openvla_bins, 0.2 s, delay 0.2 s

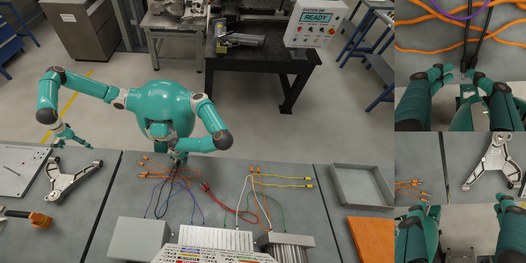R -621 75 977, 0 59 81, -100 -7 5, 126, tips 0 -75 146, 12 74 147, -12 74 147. L -115 188 1236, 3 51 86, -98 -17 13, 25, tips 0 22 146, 12 -20 147, -12 -20 147. Base. Camera 1972, 0 -60 -80

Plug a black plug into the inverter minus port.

128 128 128 128 128 128 255 128 128 128 128 128 128 128 128 128 129 132 133 128 128 128 51 128 128 128 128 128 128 128 128 128 128 128 128
